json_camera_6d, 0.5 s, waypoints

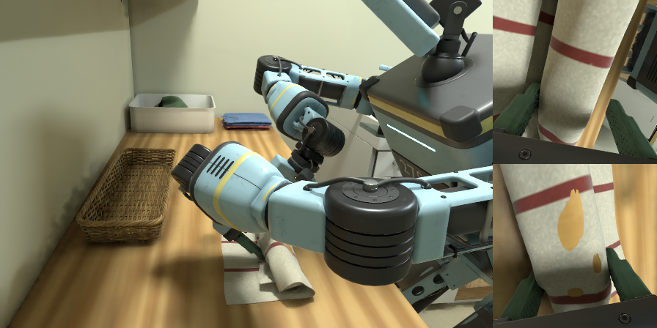R 47 106 791, -57 78 26, -82 -49 -31, 64. L 58 146 668, 68 65 34, 73 -66 -18, 74. Base. Camera 429, 5 -93 -37
{"right": {"position": [0.047, 0.106, 0.791], "rotation": [0.114, 0.384, -0.916, -0.816, -0.490, -0.307], "gripper": 0.064}, "left": {"position": [0.058, 0.146, 0.668], "rotation": [-0.114, -0.370, 0.922, 0.726, -0.664, -0.177], "gripper": 0.074}, "base": [0.000, 0.000, 0.000]}

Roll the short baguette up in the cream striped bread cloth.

{"right": {"position": [0.048, 0.106, 0.791], "rotation": [0.110, 0.385, -0.916, -0.969, -0.163, -0.185], "gripper": 0.059}, "left": {"position": [0.052, 0.126, 0.658], "rotation": [-0.113, -0.373, 0.921, 0.928, -0.371, -0.036], "gripper": 0.092}, "base": [0.000, 0.000, 0.000]}
